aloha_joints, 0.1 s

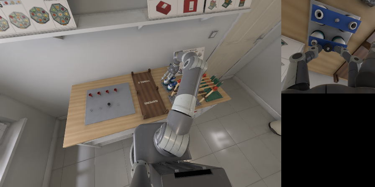R joints 31 68 20 57 -40 68 -153, 733 -263 110, 0 0 -100, -54 84 0, 37, tips 0 -31 176, 30 125 157, 0 29 178, -30 125 157. Torso joints 907. Base. Head -5 57. Camera 10 151 923, 54 -4 -84, -8 -100 0
[0.534, 1.189, 0.343, 0.991, -0.705, 1.187, -2.666, 0.24, 0.000, -0.031, 0.176, 0.030, 0.125, 0.157, 0.000, 0.029, 0.178, -0.030, 0.125, 0.157, 0.907, 0.000, 0.000, 0.000, -0.081, 0.997]

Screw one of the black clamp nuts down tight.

[0.534, 1.191, 0.343, 0.990, -0.705, 1.187, -2.668, 0.17, 0.000, -0.026, 0.176, 0.030, 0.125, 0.156, 0.000, 0.024, 0.178, -0.030, 0.125, 0.158, 0.907, 0.000, 0.000, 0.000, -0.080, 0.997]
